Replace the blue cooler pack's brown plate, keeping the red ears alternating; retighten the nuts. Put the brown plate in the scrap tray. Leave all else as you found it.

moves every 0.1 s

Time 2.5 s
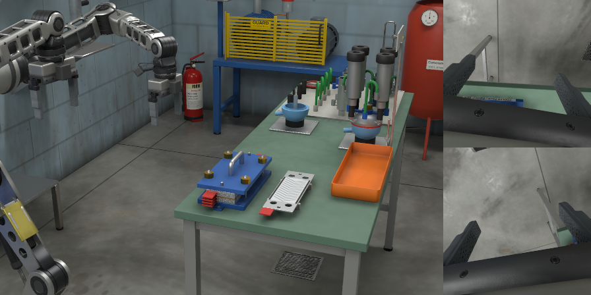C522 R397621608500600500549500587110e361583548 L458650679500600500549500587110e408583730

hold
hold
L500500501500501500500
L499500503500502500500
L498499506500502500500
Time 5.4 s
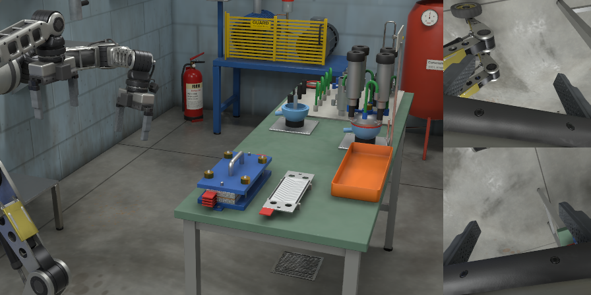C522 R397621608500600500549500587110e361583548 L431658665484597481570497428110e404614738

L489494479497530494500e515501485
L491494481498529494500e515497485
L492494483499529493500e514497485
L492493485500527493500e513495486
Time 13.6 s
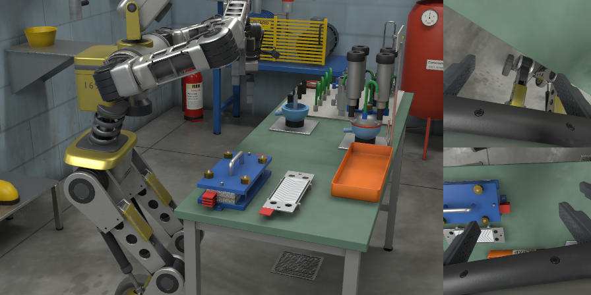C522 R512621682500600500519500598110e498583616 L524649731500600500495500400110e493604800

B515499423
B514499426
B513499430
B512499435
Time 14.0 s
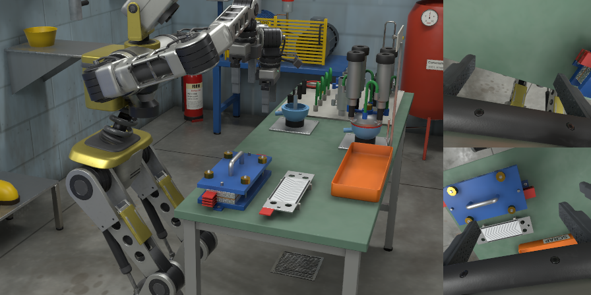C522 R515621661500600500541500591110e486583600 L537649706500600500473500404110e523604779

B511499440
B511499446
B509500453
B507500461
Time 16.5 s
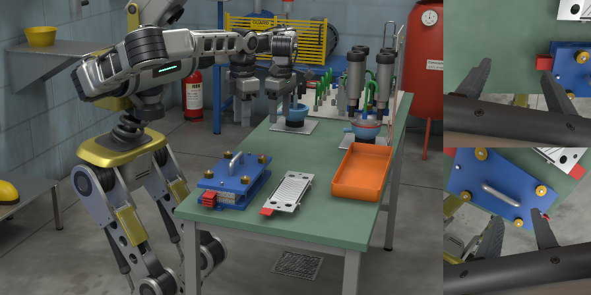C522 R512636627500600500529500404038e458575580 L540650678500600500443500418064e550604749

R500513488499555500500 L461502479500536500500
R500513488500555500500 L456503477500540500500
R499513488500555500500 L455502477499542500500e509498456
R499513488499554500500e495491502 L455502477499542500500e506496452
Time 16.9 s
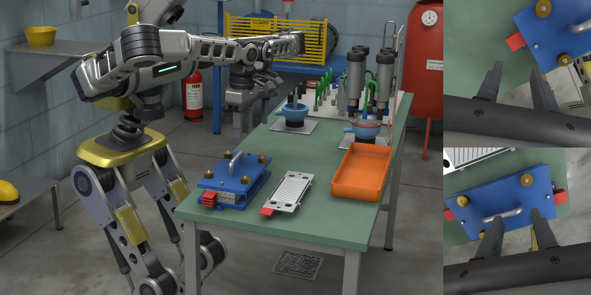C522 R512642621500600500448500415038e456573579 L522651668500600500407500464038e555604732

R500512488499554500500e496491503 L456502478500541500500e503497448
R500513487500555500500e497493502 L460502479500537501500
R500513487500555500500 L465502482500532501500
R499512489499551500500 L475501487500523501500
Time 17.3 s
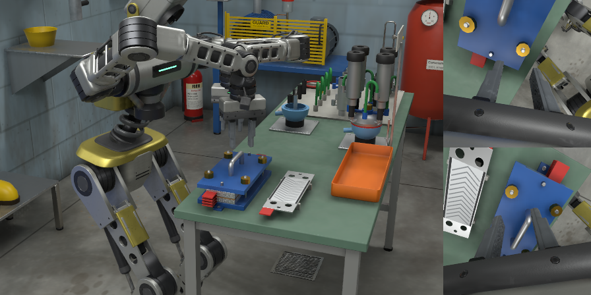C522 R512648616500600500402500482038e454570580 L504651659500600500402500521038e555603709

R499510491499544500500 L486501492500514500500
R500507494500532500500 L494500497500506500500
R500505496500519500500 L498500499
R500502498500509500500
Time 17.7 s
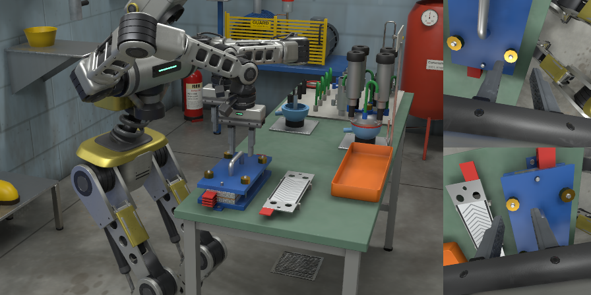C522 R512652613500600500405500532038e454568581 L500652657500600500406500534038e554603704

hold
hold
R504509501 L505509502
R508519503500500500500 L509519504500501500500
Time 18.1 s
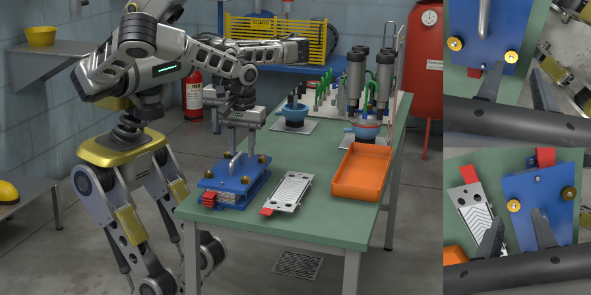C522 R513653613500600500406500534038e455569581 L501653657500600500406500533038e554604705

R507529503500501500500 L508529504
R503534502 L505534502
R501531500 L502531500
R501523500 L501523500
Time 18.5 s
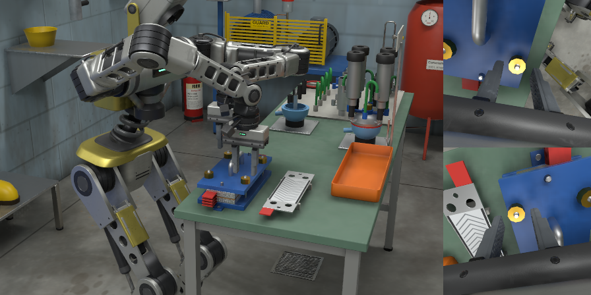C522 R515667614500600500406500535038e461575582 L504667658500600500406500534038e555613708

R501515500 L500515500
R500510500 L500509500
L500505500
R500501500
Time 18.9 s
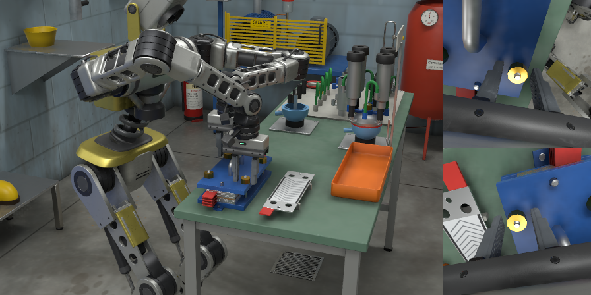C522 R515672614500600500406500535038e463578582 L504672658500600500406500534038e555616709

hold
hold
R500500500500500500462 L500499500500501500462
hold
hold
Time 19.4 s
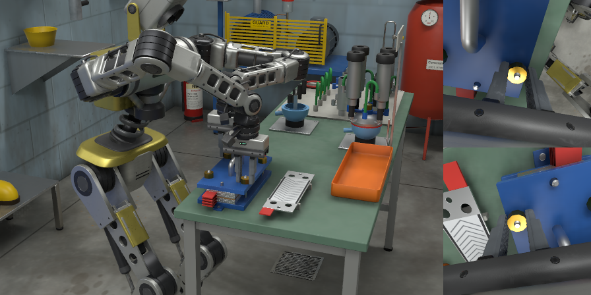C522 R515672614500600500406500535024e463578582 L503671658500600500406500535024e555615709

hold
R500500500500497500500 L500500499500496500500
R500500500500482500500 L500500499500476500500
R500500500500464500500 L500500500500454500500
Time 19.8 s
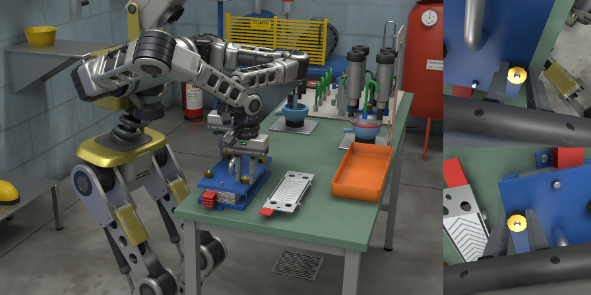C522 R515672614500600500403500525024e463578582 L503671658500600500402500521024e555616709

R500500500500451500500 L500500500500444500500
R500500500500445500500 L500500500500443500500e500503501
R500499500500443500500 L500500500500443500500
R499499500501443500500e498507495 L500500500500443500500
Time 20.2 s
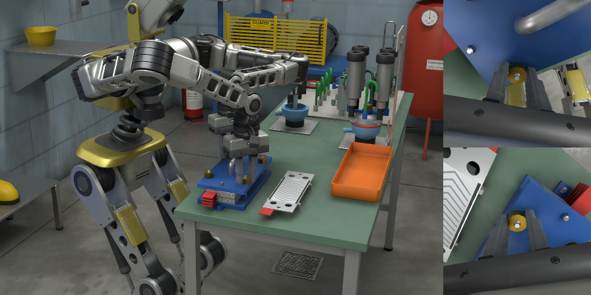C522 R515672614500600500415500448024e462583578 L504671658500600500420500440024e554618709

R499499500501444500500 L499500500500444500500
R499499500500444500500 L499500500500444500500
R499499500500444500500 L499500500500444500500
R499499500501444501500 L499500500500444500500
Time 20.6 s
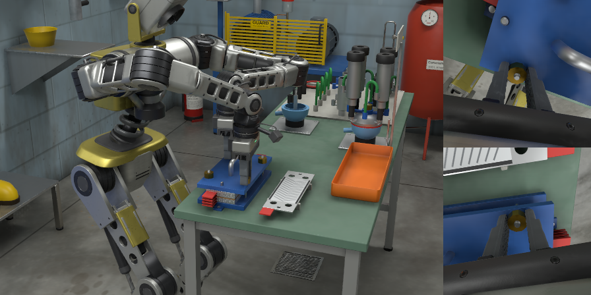C522 R515671614500600500484500401024e461587576 L504671658500600500493500400024e554621710

R499499500500444501500 L499500499500443500500
R499499499500444500500e498505497 L499500499500443500500
R499499499501443500500 L499500499500444500500e499502498
R499499499501443501500 L499500499500444500500
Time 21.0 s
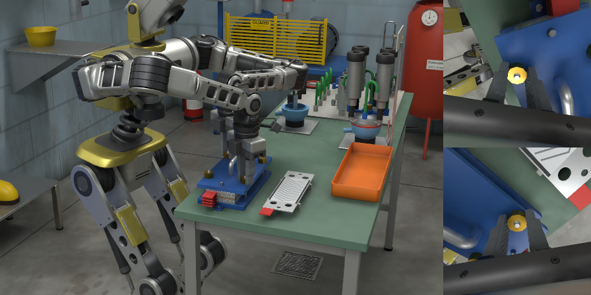C522 R515671614500600500565500424024e460590575 L504671658500600500572500430024e554623710

R499499499500444500500 L499500499500444500500
R499500499500444500500 L499500499500444500500
R499500499500444501500e499504498 L499500498500444500500
R499500499500444501500 L500500498500443500500
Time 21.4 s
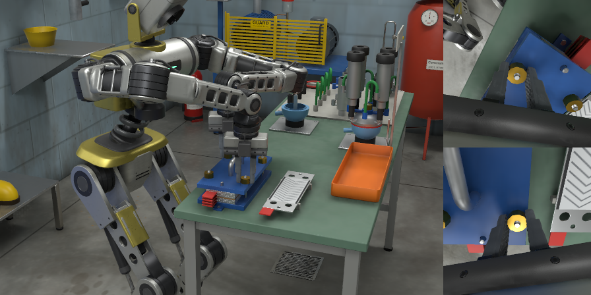C522 R515671614500600500600500499024e460593573 L503671658500600500600500508024e553626710

R499500499500444500500 L500500498500443500500
R500500499500448500500 L500500498500448500500e501496499
R500500499500468501500 L500500498500468500500
R500500499500489501500 L500500498500488500500
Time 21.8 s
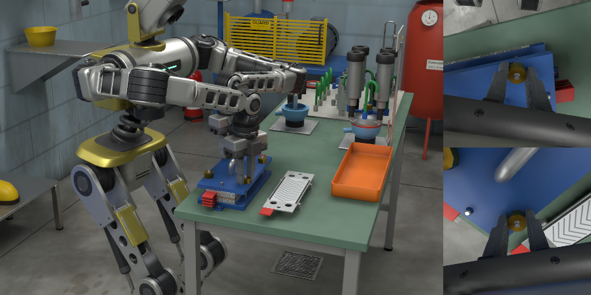C522 R515671614500600500577500564024e460595573 L503671658500600500570500571024e553626710

hold
R500500499500500500500
hold
hold
L500500500500500500500
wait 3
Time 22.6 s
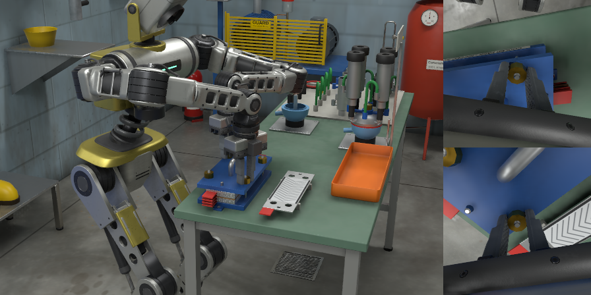C522 R515671614500600500576500566024e459595573 L503671658500600500568500573024e553626710

R500500499500525500510 L500500499500526500510
R500500499500550500509 L500500499500551500509
R500500500500558500500 L500500499500558500500
R500499500500559500500e501491503 L500500500500559500500
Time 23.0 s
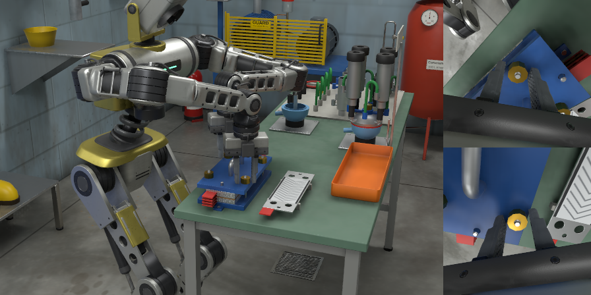C522 R515671614500600500600500501033e459595573 L503671658500600500599500510033e553625709

R500499500500559500500 L500500500500559500500
R500500501500558500500 L500500501500558500500
R500500501500558500500 L500500500500558500500
R500500500500559500500 L500500500500559500500
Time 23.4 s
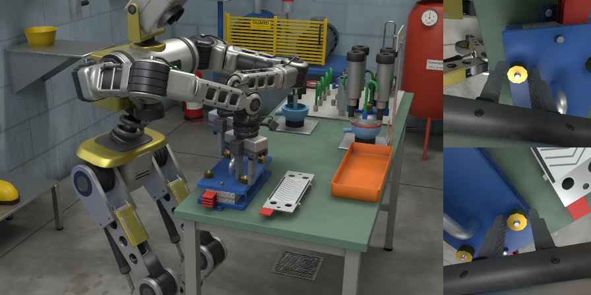C522 R515671614500600500563500422033e460591574 L503671658500600500570500429033e554622709

R500500500500559500500e502492504 L500500500500559500500e502490500
R500500500500559500500 L500500500500559500500
R500500500500559500500 L500499500500559500500
R500500500500558501500 L500500500500558500500
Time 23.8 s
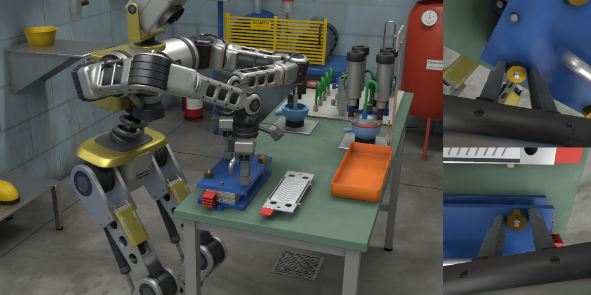C522 R515671614500600500478500402033e460588575 L503671658500600500487500401033e554618709

R500500500500558501500e503490506 L500500500500558500500
R500500500499559500500 L500500500500559500500
R499500500499559500500 L500500500500559500500
R500500500500558500500 L500500500500558500500
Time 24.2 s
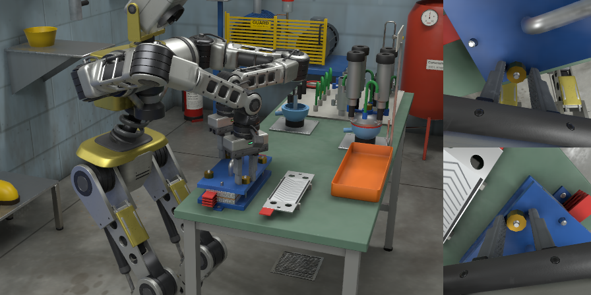C522 R515671614500600500410500456033e461584578 L503671658500600500415500448033e555616708

R500500500500558500500 L500500500500558500500
R500500501500559500500 L500500501500559500500
R500500501500559500500e503487510 L500500501500559500500
R500500500499554500500 L501499500500554500500
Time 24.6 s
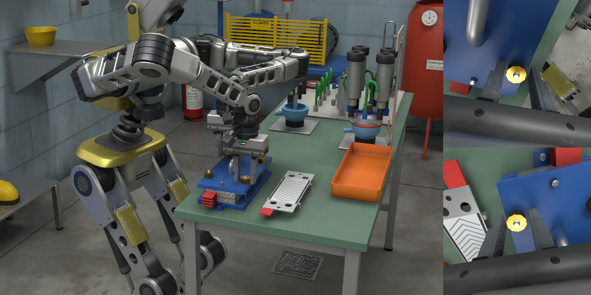C522 R515671614500600500409500542033e462579581 L503671658500600500406500533033e555614709

R500499500500533500500 L501500500500534500500
R500500500500508500467 L500500500500508500467
R500500499500477500500 L499500500500477501500e500500501
R500500500500452501500 L500500500500452501500
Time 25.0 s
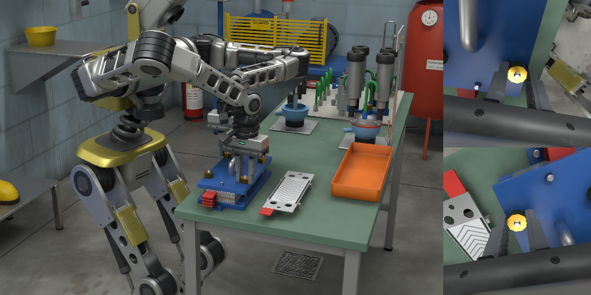C522 R515671614500600500407500536024e462578582 L503671658500600500404500528024e555613709

R500500500500443500500 L499500500500442500500
R500500500501442500500 L500500500500442500500
R499500500500441501500 L500500500500442500500
R499500500500441500500 L500500500500441500500e499503499
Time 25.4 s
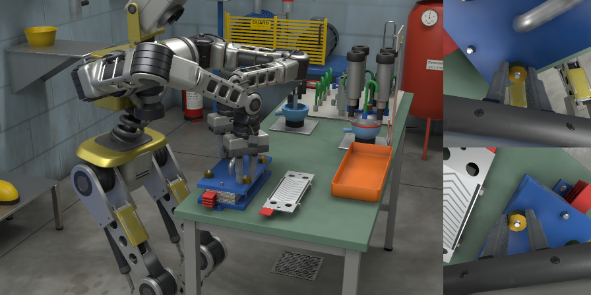C522 R515671614500600500413500450024e462584578 L503671658500600500418500442024e555616709

R499500500500441500500 L500500500500441500500
R499500500500441500500 L500500500500441500500
R499500500500442500500e499506497 L500500500500441500500
R499500500500442501500 L500500500500441500500
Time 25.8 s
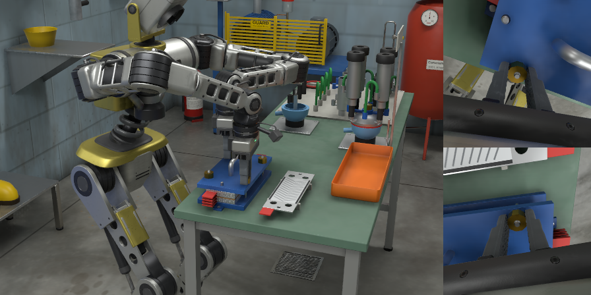C522 R515671614500600500485500401024e461588576 L503671658500600500495500400024e554618709

R499500500500441501500 L500500500500441500500
R499500500501441500500 L500500500500442500500
R499500500501442500500 L500500500500442500500
R499500500500441501500e500504498 L500500500500441500500e500503500
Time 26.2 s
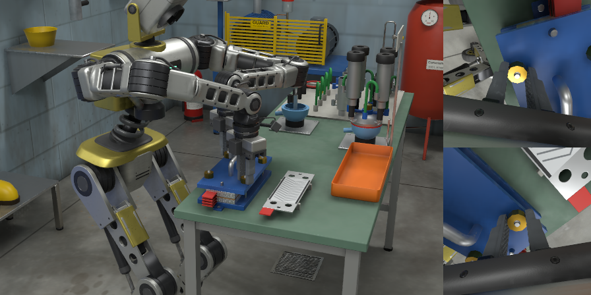C522 R515671614500600500568500427024e460592574 L503671658500600500575500433024e554621709

R499500500500441501500 L500500501500441500500
R499500500500442501500 L500500501500441500500
R499500500500441501500 L500500501500441500500
R499500500500441501500e499504498 L500500501500442500500
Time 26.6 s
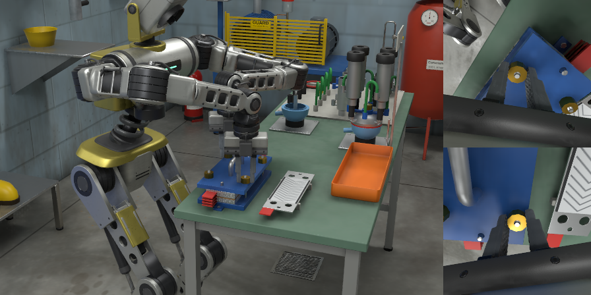C522 R515671614500600500600500508024e460594573 L503671658500600500599500517024e554623710

R499500500500442500500 L499500501500442500500
R499500500500446500500 L499500501500445500500
R499500500500466501500 L499500501500466500500
R500500500500488501500
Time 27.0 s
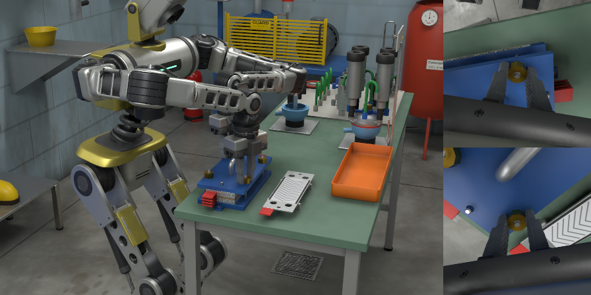C522 R515671614500600500576500565024e459596572 L504671658500600500569500572024e553626710

hold
L499500501500500501500
hold
R500500500500504500510 L499500501500505500510
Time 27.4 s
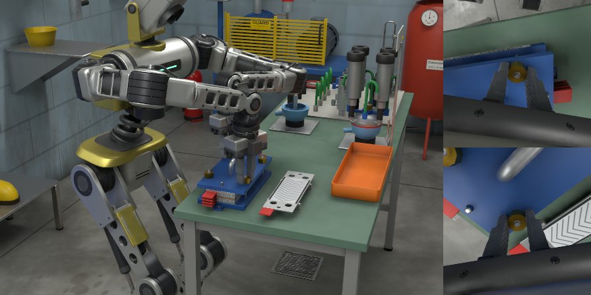C522 R515671614500600500576500565024e459596572 L504671658500600500569500572024e553626710

R500500500500525500509 L499500500500526500509
R500500500500547501500e501494502 L500500500500547500500
R500500500500557501500 L500500500500557500500
R500500500499558500500 L500500500500559500500
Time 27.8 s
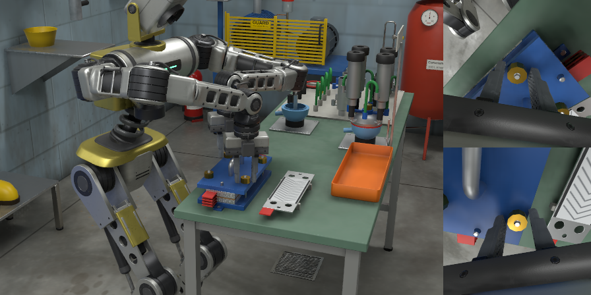C522 R515671614500600500600500500033e460594573 L503671658500600500600500510033e553624710

R500500500499558500500 L500500500501559500500
R500500500500559500500e501492503 L500500500501558500500
R500500500500559500500 L500500500500558500500e502489499
R500499500500559500500 L500500500500559500500
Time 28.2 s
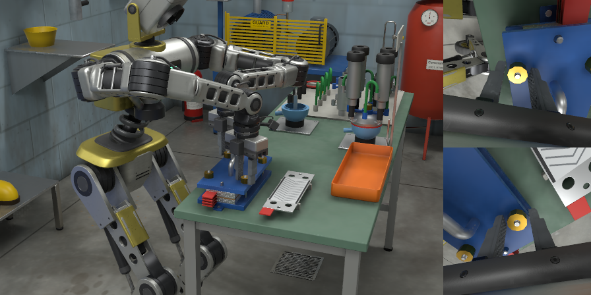C522 R515671614500600500563500422033e460591574 L503671658500600500570500429033e554621709

R500500500499559500500 L500500500500559500500
R500500500499558500500 L500500499500559500500
R500500500500558500500 L500500500500558500500
R500500500500559500500e501490504 L500499500500558500500
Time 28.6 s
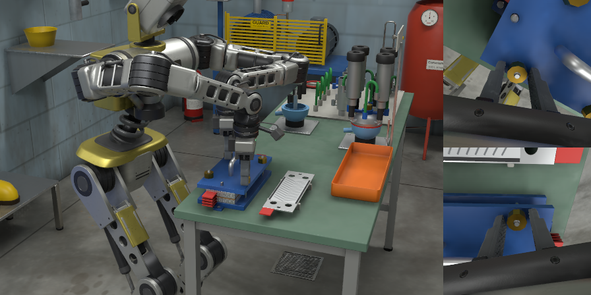C522 R515671614500600500478500402033e460589575 L503671658500600500488500401033e554618709

R500500500499559500500 L500500500500559500500
R500500500499558500500 L500500500500559500500
R500500500500558500500 L500500500500559500500
R500499500500559500500 L500500500500558500500
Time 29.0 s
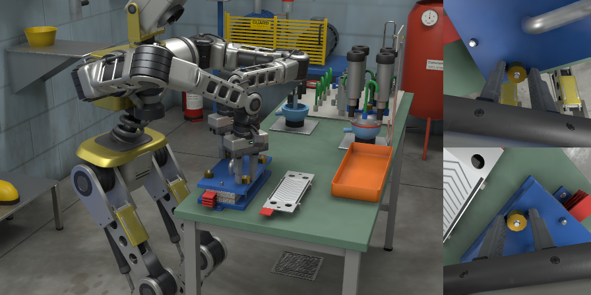C522 R515671614500600500410500456033e461585577 L503671658500600500415500448033e555616709

R500500500500559500500e502488507 L500500500500558500500
R500500500500559500500 L500500500500559500500
R500500500499558500500 L500500500500559500500
R500500499499554500500 L501500500500554500500
